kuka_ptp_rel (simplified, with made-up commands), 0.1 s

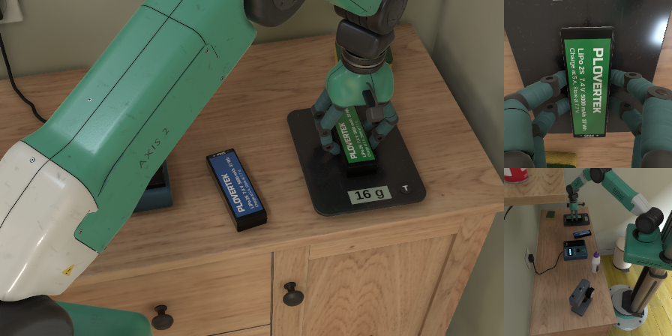R joints 29 61 73 0 46 -139, 586 -290 37, 0 0 -100, -33 94 0, 40, tips 18 -27 146, 18 29 146, -18 28 146, -18 -27 146. Torso joints 821. Camera -158 -265 805, 65 11 -75, 16 -99 -1

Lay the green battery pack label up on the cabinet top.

GRIP(24.6)
